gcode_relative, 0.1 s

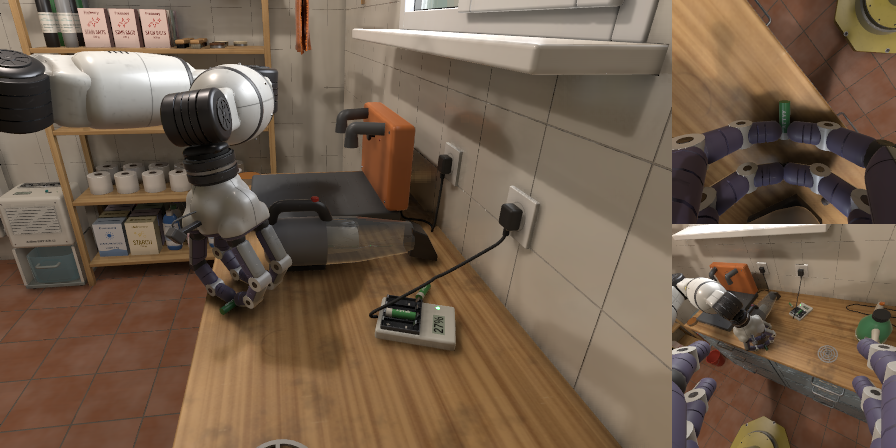R 530 66 470, 16 76 -63, 92 -34 -18, 202, tips 29 -117 235, 29 116 235, -29 116 235, -29 -116 235. L 461 488 6, 13 9 -99, -99 -3 -14, 6, tips 29 16 211, 29 -15 211, -29 -11 209, -29 11 209. Camera 977 36 476, -51 74 -43, 82 58 1

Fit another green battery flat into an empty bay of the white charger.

T2 G91 G1 X0.4 Y0.0 Z3.9 A0.0 B0.0 C0.0 S0.0
T2 M100 (index) 0.0 1.1 -0.5
